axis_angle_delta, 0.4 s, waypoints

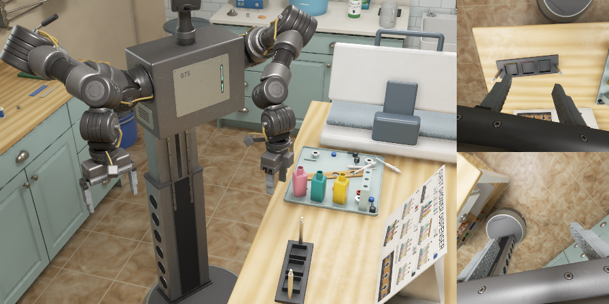R 417 -477 407, 0 0 -100, 0 -100 0, 110. L 529 -24 310, 0 0 -100, -35 94 0, 62. Base. Camera 1488 -884 1230, -69 50 -53, 60 80 -3

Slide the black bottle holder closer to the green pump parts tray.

right position: 0.0 0.0 0.0; rotation: -0.01 1.00 -0.01 0.1
left position: 6.7 2.3 -15.5; rotation: -0.01 -0.01 1.00 17.7
base: 0.0 0.0 0.0
